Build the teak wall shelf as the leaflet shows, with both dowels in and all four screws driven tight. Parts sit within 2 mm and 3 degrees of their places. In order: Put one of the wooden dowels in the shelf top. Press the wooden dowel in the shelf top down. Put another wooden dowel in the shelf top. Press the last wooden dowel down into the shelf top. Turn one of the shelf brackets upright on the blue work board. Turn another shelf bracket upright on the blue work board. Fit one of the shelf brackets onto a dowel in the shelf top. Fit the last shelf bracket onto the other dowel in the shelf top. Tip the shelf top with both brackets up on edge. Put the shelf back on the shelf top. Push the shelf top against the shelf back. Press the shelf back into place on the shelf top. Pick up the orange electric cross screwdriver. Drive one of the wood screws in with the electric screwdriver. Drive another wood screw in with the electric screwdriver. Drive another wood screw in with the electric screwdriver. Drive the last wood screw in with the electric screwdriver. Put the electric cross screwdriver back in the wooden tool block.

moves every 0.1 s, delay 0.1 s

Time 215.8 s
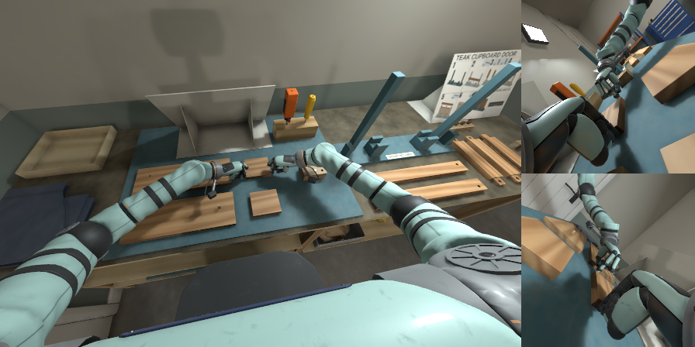C556 R517644345457590506411456513000t518536568i515535603m505537562e600601284 L490644341539590521421544458000t518463568i516465603m505463562e409600268 E490552

R502493480503500501500i499508503 L505493480503501500500i498491503
R499488493507500501500i498509503 L503488493506501501500
R498482502511500502500 L502481502511500502500i498490503
R498477506515500503500i498511503 L502476506516500503500i498490503
R498475510518499504500i498509503 L502474510518500503500i498490503
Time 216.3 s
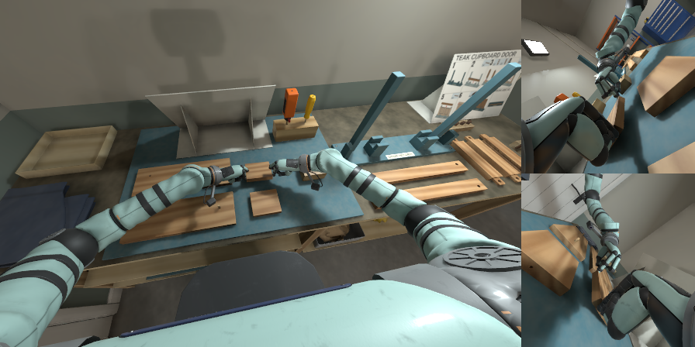C556 R517638342455588518412453507000t518536568i515535603m505537562e604601280 L490638338536587532419547464000t518463568i515464603m505463562e405600265 E490552

R497475514518499504500i498510503 L500475514518500502500i498489503
R495479518516500503500 L499479518516500502500
R495483520513500503500 L499483520512500502500i498491503
R495487520501500501500i498510503 L499487520501500500500i498491503
R495491519489500498500 L499491520489500498500i498490503
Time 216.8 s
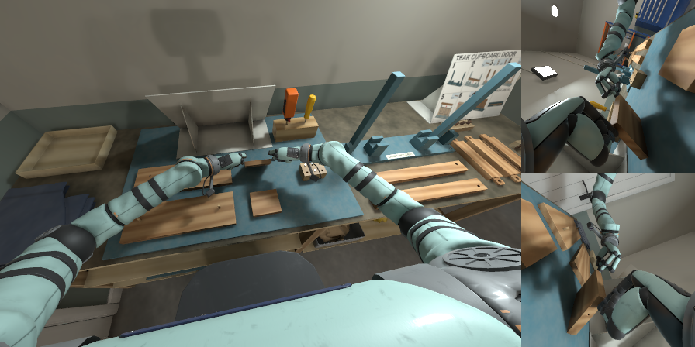C556 R516628352451578540414449493000t518536568i515536603m505537562e602603280 L488628348533578554417551477000t518463568i515463603m505463562e404598267 E490552

R495494519483500497500i498511503 L499494519483500497500i497488503
R496496517482501497500i498512503 L500495517482500497500i497487504
R496497513482501497500i498515504 L501497513482500497500i497486504
R497498509482500498500e487483524 L502498509483500497500
R497499505486500498500i497515504 L502499505486500497500
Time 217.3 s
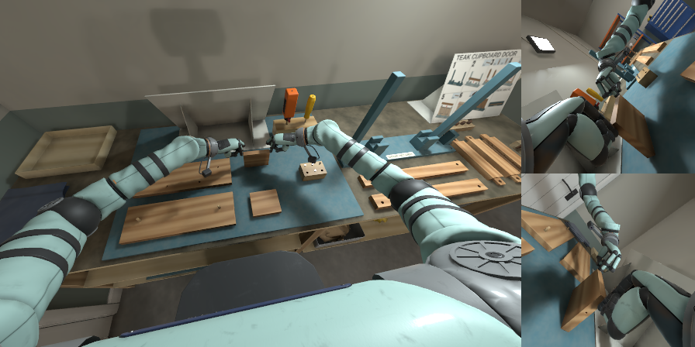C556 R514627361455589513412454509000t518536568i515537603m505537562e596595294 L486627356537589528420546461000t518463568i515463604m505463562e407588278 E490552

R497499502490500498500i498514504 L503500502490500498500
R497499500i497515504 L503500500494500499500i497486503
R497500499498500500500i497516504 Li497486503
Li497486503
Li497486503
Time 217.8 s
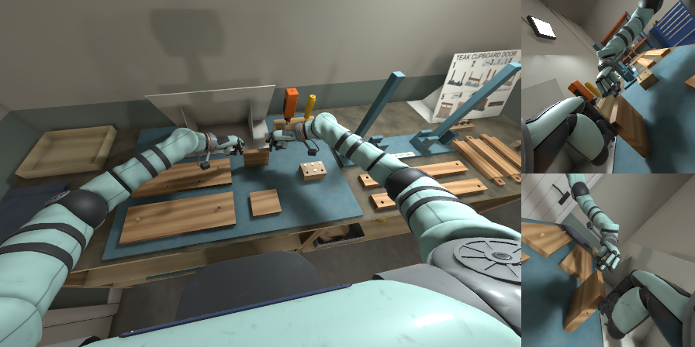C556 R514627362457590502411458515000t518537568i515537604m505537562e593590300 L486627358539591516421542456000t518463568i515461604m505463562e411587281 E490552

R497499498i497517504 Li497485503
Ri497518504
hold
R498500498i497519504 L503499498
R499500498 L502499498i497484503
R500500499i497518504 L500500498
R502500499 L498500498
R505500500 L496499497e498499500
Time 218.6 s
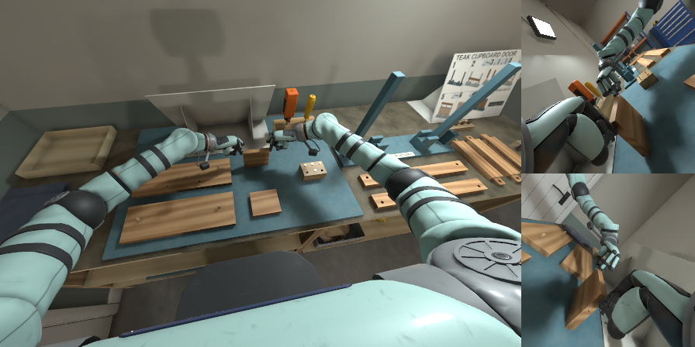C556 R515628362457590502411458515000t518537568i514543605m505537562e594591299 L485628357539591516421542456000t518463568i514458605m505463562e410587281 E490552

R508498500i498515502 L493497497e496498499
R510493500i499510501 L490493497e494497498
R511490497i499503500 L491490493i499498500e491495497
R510495479501500500500i502489498 L499494477501500500500i501506499
R508501460i502486498 L507501459i501508498
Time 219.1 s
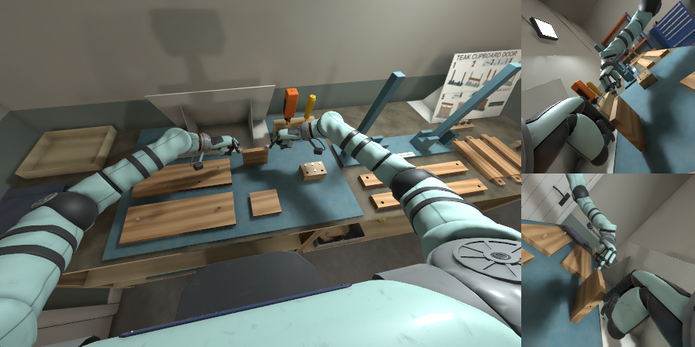C556 R520626362457590502411458515000t518537568i512558608m505537562e597589298 L481626356539591516421542456000t518463568i513450607m505463562e406585279 E490552

R508504451501500500500 L511504451501500500500i501507498
R507505449501499501500 L512505450501500500500
R507505450501499501500i501494498 L512506450501501500500
R507506451 L512506450501501500500i500501500
R507506450501499501500e522497470 L513505449i500501500
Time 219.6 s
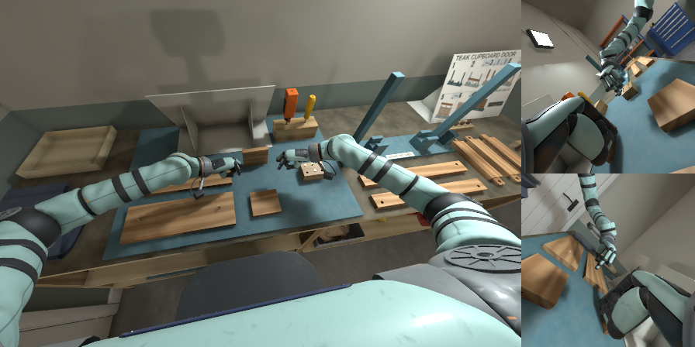C556 R524629335457590505411457514000t518537568i514542605m505537562e615592278 L486629329539590519421543457000t518463568i514459605m505463562e393586267 E490552

R507505450i500499500 L513505450501500500500
R507505450501499500500 L512505451
R507505454 L510504456501500501500
R504503472 L507502473
R502501490500500501500 L504500490
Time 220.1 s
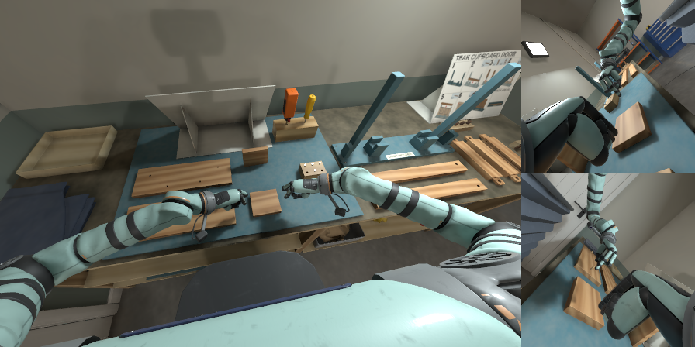C556 R527632311457590506411457512000t518537568i515540605m505537562e624589264 L492632304538590521421544457000t518463568i514460605m505463562e393601249 E490552

hold
hold
hold
hold
hold
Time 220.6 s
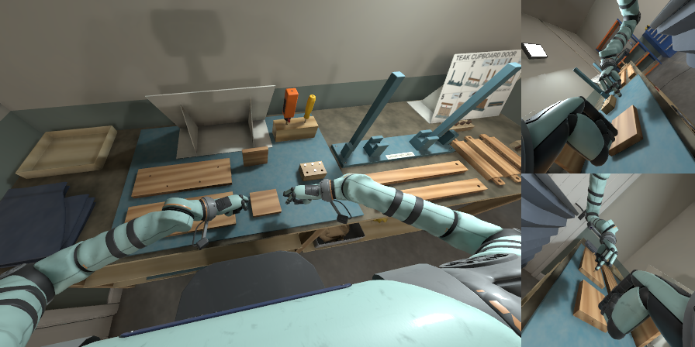C556 R527632309456590506411456513000t518537568i515540605m505537562e624589263 L492632303538590520421543457000t518463568i514460605m505463562e393601249 E490552

hold
R499512500 L504513500501500500500
R498525500 L506526501501501499500
R498524499 L505525501
R499517499 L504517500
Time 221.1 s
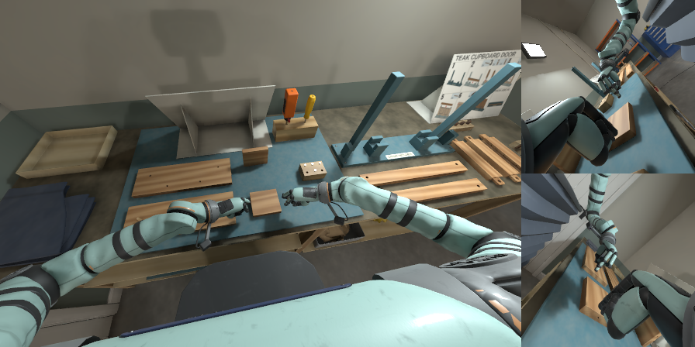C556 R527638310456590506411456512000t518537568i515540605m505537562e622593262 L493638304539590521421544458000t518463568i514460605m505463562e395603249 E490552

R499511499500500499500 L503510499
R499506498 L503505499
R498502498 L504503500
R496500498 L505501500
R495499498 L506499500
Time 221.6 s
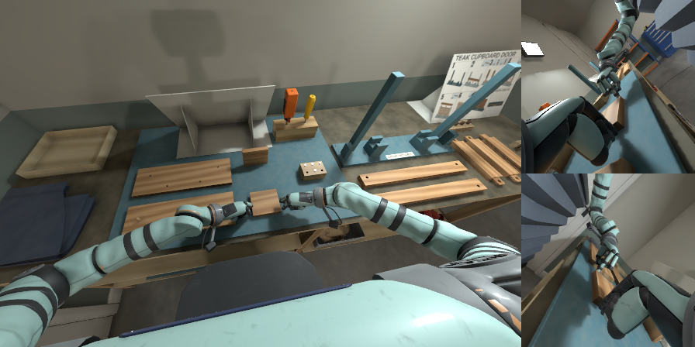C556 R525644309457590506411457512000t518537568i515540605m505537562e619597261 L495644304539590521421545458000t518463568i514460605m505463562e397605249 E490552

R495499498i500501500 L507498500
R496499499
R498498499i499503501 L503498499
R499494499503500501500 L503494500503500501500
R499488500507500502500i499505502 L503488501507500501500
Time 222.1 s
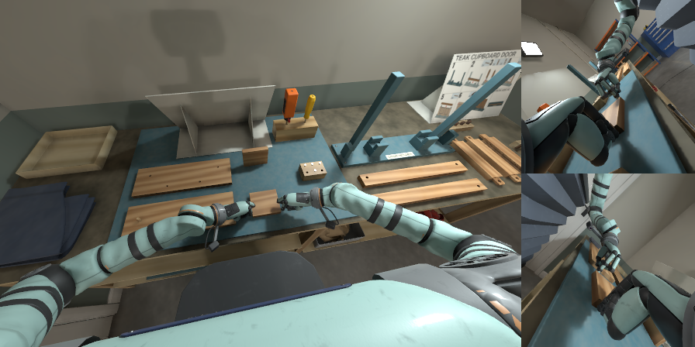C556 R523644309457590506411457513000t518536568i515535603m505537562e618597262 L496644304539590521421544458000t518463568i515465603m505463562e399606249 E490552

R499481502512500502500 L502481502512500502500i499494502
R499476505516500503500i499507502 L500476506516499503500i499493503
R498475511518500504500i499508503 L499475511518500503500i499492503
R497476515518500504500i499508503 L499476515518500503500
R496480519516500503500i499508503 L499479519516500502500i498490503
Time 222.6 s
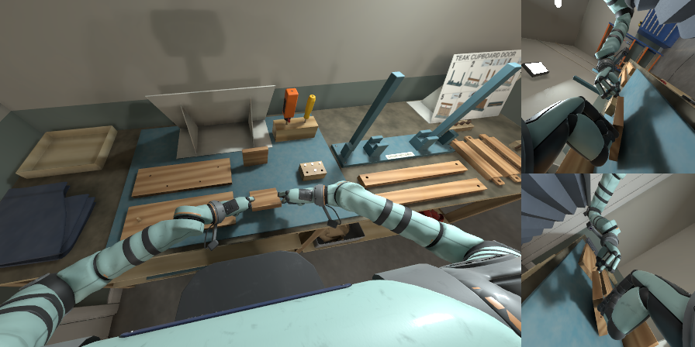C556 R523634313453584527413451501000t518536568i515535603m505537562e620597259 L496635308535584541419549469000t518463568i515465603m505463562e399608245 E490552

R496484521512500502500i498510503 L498483520512500502500i498490503
R496487521501500501500 L498487521501500500500i498489503
R496491519489500499500i498511504 L499491520489500497500i498488503
R496494518483500497500i497513504 L499494519483500497500i498487504
R497496517482500497500i497514504 L500496517482500497500
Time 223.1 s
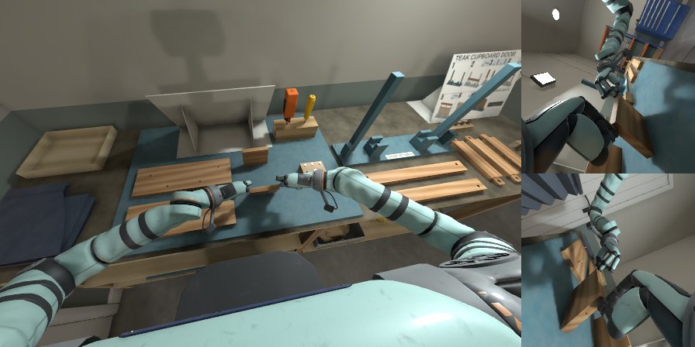C556 R521627325452582530413450499000t518536568i515535603m505537562e617594270 L493627320535582545418550472000t518463568i515463603m505463562e397599258 E490552

R497498514482500497500i497514504 L500497513482500496500i498489503
R497499510483500497500i497515504 L501498510483500497500i498486504e499474527
R498499505486500498500 L501499506486500497500
R498500502490501498500 L502500503490500498500
R498500500494500499500i497515504 L502500501494500499500i497485504
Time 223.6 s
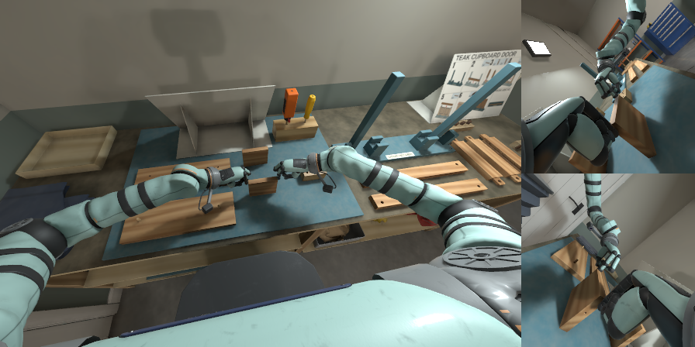C556 R520627330457590504411457513000t518537568i515537603m505537562e614590281 L492627325539590520421544457000t518463568i515462604m505463562e396587269 E490552

Ri497516505
Ri497516505 Li497485504
Li497485504
Li497484504
hold
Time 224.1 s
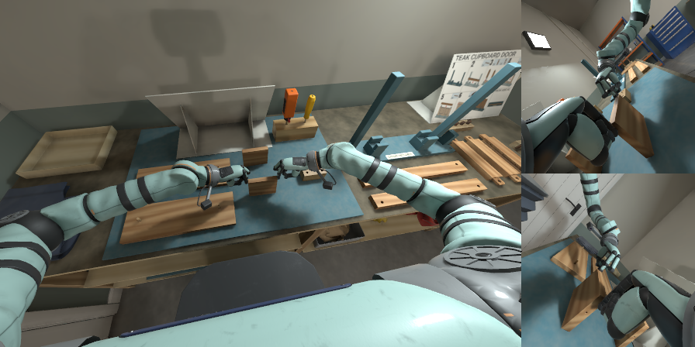C556 R520627331458591501410458514000t518537568i515538604m505537562e614590281 L492627326540590516421543456000t518463568i515462604m505463562e396586270 E490552

Ri497517504
hold
R498499497501500500500i497518504 L504499498501500500500
R498499495504500501500i497519504 L505500496504500501500i497484504
R499500494505500501500 L504500495505500501500
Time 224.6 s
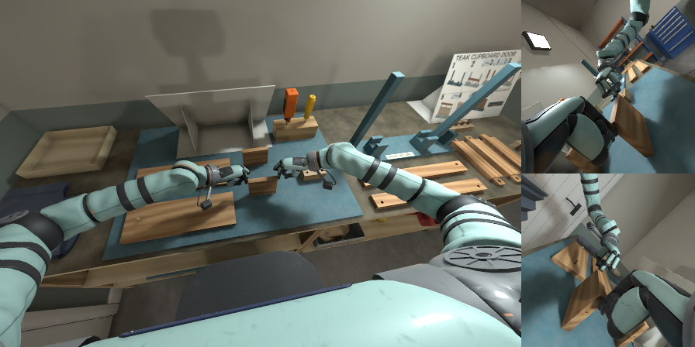C556 R520627330458591503410458514000t518537568i515538604m505537562e615590280 L492627326539590518421543456000t518463568i515461604m505463562e396587269 E490552

R500500496503500501500i497519504 L503500495503500500500i497483504
R500500498i497519503 L501500497
R501500499 L500501499i497483503
R504500499 L498501499
R507500500 L495499498
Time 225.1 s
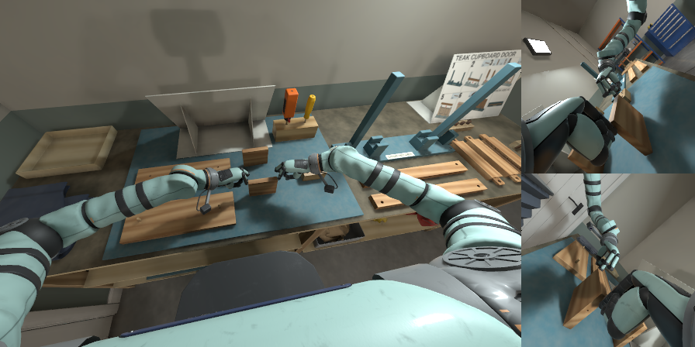C556 R522628330457590506411457512000t518537568i514543605m505537562e616590278 L491628324539590521421544458000t518463568i514456606m505463562e395588267 E490552

R509497501 L492496497
R511491501i499508501 L490492496i498491501
R511483500i501495499 L491484496i500502500
R508471500i502489498 L494470497i501507499
R505468500i502489497 L497467498i501509498
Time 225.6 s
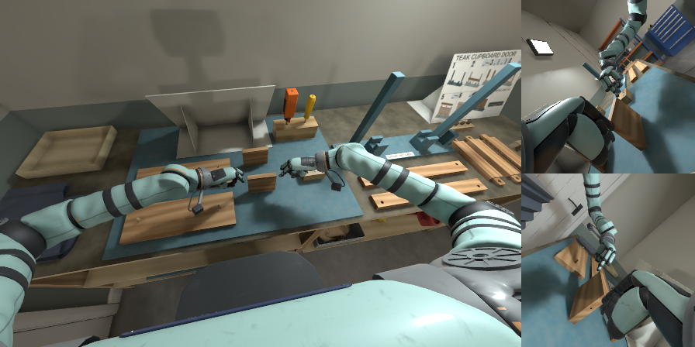C556 R527623330457590506411456512000t518537568i513549607m505537562e620585278 L486623323539590521421544458000t518463568i513449607m505463562e389582266 E490552

R503481500i501494498 L499481499i501508498
Ri500497499 Li501506498
L501498499
hold
hold
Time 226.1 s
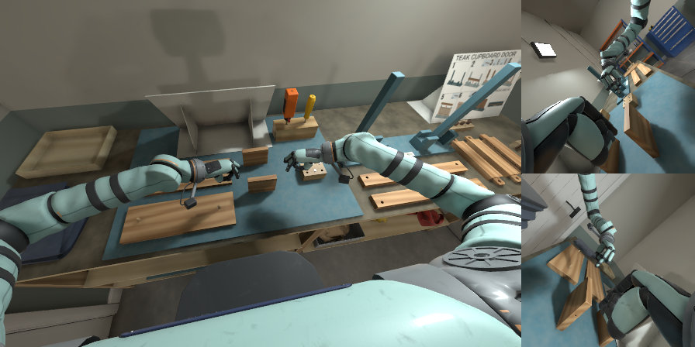C556 R527616331457590506411456512000t518537568i514541605m505537562e621582278 L485616323539590521421544458000t518463568i514460604m505463562e388579266 E490552

hold
hold
L502499499
hold
hold
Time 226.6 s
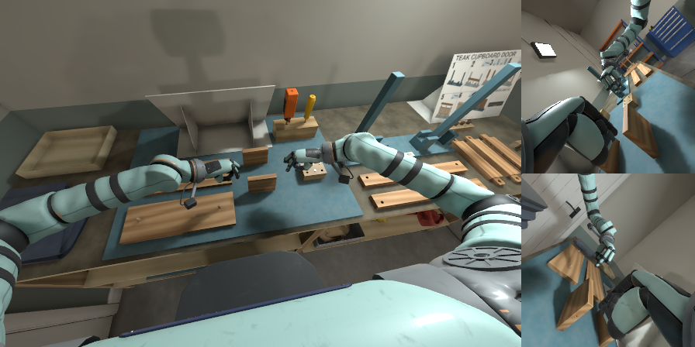C556 R527616331457590506411456512000t518537568i514540605m505537562e621583278 L486616323539590521421544458000t518463568i514460604m505463562e389580266 E490552

hold
Lt500500501i500499501
Lt500499509i499489503m500500506
Lt498511528i500473504m499494524
Lt496533536i502464502m498471539
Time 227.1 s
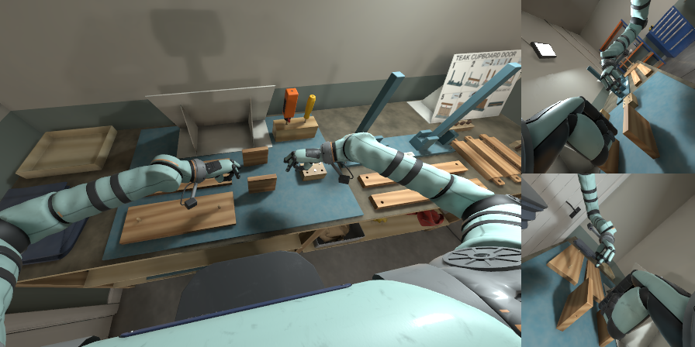C556 R527616331457590506411456512000t518537568i514540605m505537562e621583278 L486616323539590521421544458000t517463572i514454606m505464566e389580266 E490552

Lt496543526i503466498m498452535
Lt497537511i504477497m499453520
Lt499522499i502485496m500474504
Lm501488499
Lt500505499
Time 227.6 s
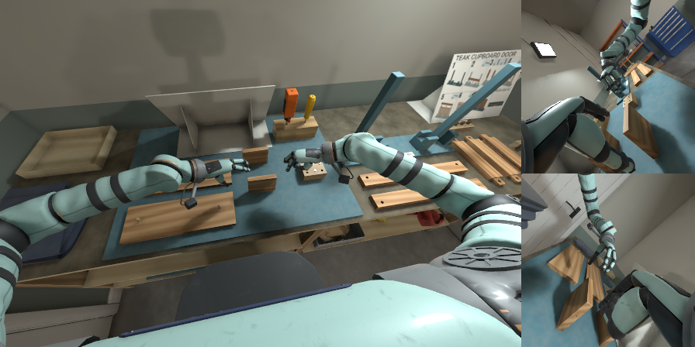C556 R527616331457590506411456512000t518537568i514540605m505537562e621583278 L486616323539590521421544458078t513506604i517415606m503415606e389580266 E490552

Lm500496500
Lt500494501i500505501m500504500
L505499498498494501500t500486501i500512501m500510500
L508499499496488503500t500485501i500516501m500513500
L509499500495485503500t500488500i500513500m500513500
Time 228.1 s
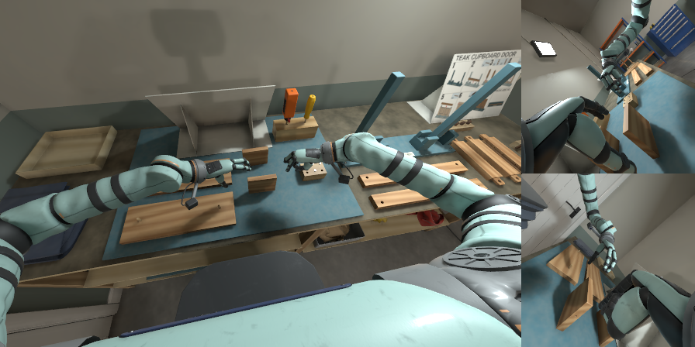C556 R527616331457590506411456512000t518537568i514540605m505537562e621583278 L487617323537591521423542452070t513501605i517420605m504418605e391585265 E490552

L510499500494483503500t500488500i500512500m500513500
L510500500494483503500t500488500i500511500m500512500
L509500500495484503500t500493500i500505500m500510500
L510499500495484503500t500496500i500505500m500505500
L510499500495484503500t499500500i500501500m500499500
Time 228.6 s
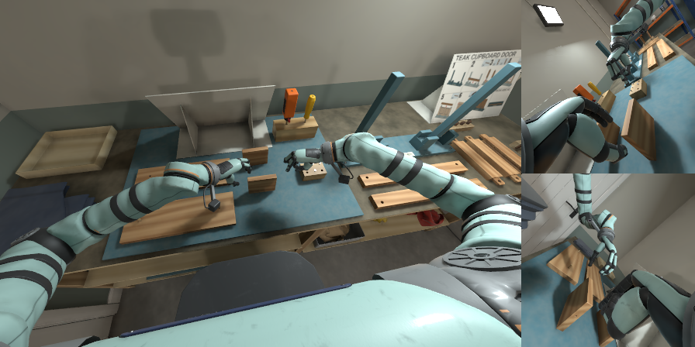C556 R527616331457590506411456512000t518537568i514540605m505537562e621583278 L490617324527594521438533429039t513486605i517435605m504434605e400596265 E490552

L510499500495484504500t500495500i500504500m499500500
L510499499495484504500t500498500i500501500m500502500
L509500500495484503500t500497500i500502500m500502500
L509500500494484503500t500501500i500499500m500502500
L509499500494484503500
